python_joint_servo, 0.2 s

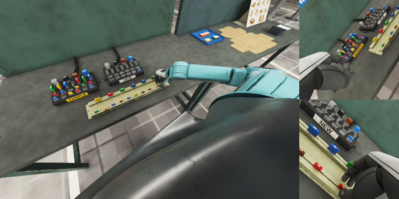R joints 2 67 -19 127 24 -63 60, 418 -356 42, 6 -1 -100, 98 -17 7, 15, tips 15 32 124, 24 62 125, 6 62 126. L joints 78 93 -61 139 84 -63 25, 365 303 238, 0 0 -100, -91 42 0, 0, tips 33 -78 95, 29 -110 121, 6 -40 64. Torso joints 347. Base. Camera 110 -42 529, 43 -33 -84, -61 -80 0
right.servo_j([0.043, 1.172, -0.336, 2.217, 0.417, -1.106, 1.046])
right.gripper.move(0.015)
right.move_thumb(0.015, 0.032, 0.124)
right.move_index(0.024, 0.062, 0.125)
right.move_middle(0.006, 0.062, 0.126)
left.servo_j([1.359, 1.623, -1.066, 2.432, 1.472, -1.092, 0.437])
left.gripper.move(0.000)
left.move_thumb(0.033, -0.078, 0.095)
left.move_index(0.029, -0.110, 0.121)
left.move_middle(0.006, -0.040, 0.064)
torso.move(0.347)
base.move(0.000, 0.000, 0.000)

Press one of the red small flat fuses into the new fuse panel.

right.servo_j([0.037, 1.161, -0.343, 2.205, 0.401, -1.091, 1.043])
right.gripper.move(0.005)
right.move_thumb(0.015, 0.036, 0.124)
right.move_index(0.024, 0.056, 0.125)
right.move_middle(0.007, 0.056, 0.125)
left.move_index(0.029, -0.109, 0.121)
left.move_middle(0.005, -0.040, 0.064)
